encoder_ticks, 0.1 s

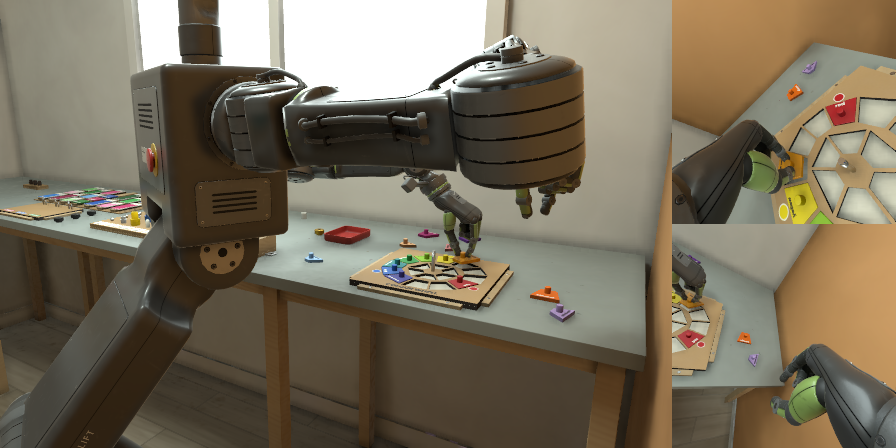R joints 98 80 -83 128 72 -76 50, 427 -310 221, 1 0 -100, 100 0 1, 13, tips 15 27 124, 15 67 125, 7 44 74, -10 40 66, -22 39 60. L joints 67 20 -72 72 73 -53 -17, 591 6 48, 9 -1 -100, -48 88 -5, 0, tips 15 -37 124, 16 -59 126, 7 -45 62, -10 -42 56, -22 -42 51. Torso joints 389. Base. Camera -195 -800 372, 48 85 -23, 87 -49 0
3164,2955,1098,3502,2864,1188,2615,13,15,27,124,15,67,125,7,44,74,-10,40,66,-22,39,60,2812,2279,1234,2865,2880,1449,1852,0,15,-37,124,16,-59,126,7,-45,62,-10,-42,56,-22,-42,51,389,0,0,2048

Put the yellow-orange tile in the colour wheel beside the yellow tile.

3164,2955,1098,3502,2864,1188,2615,13,15,27,124,15,66,125,7,44,74,-10,40,66,-21,38,59,2803,2281,1234,2864,2875,1460,1854,0,16,-46,122,17,-50,123,7,-45,62,-10,-42,56,-21,-41,51,389,0,0,2048
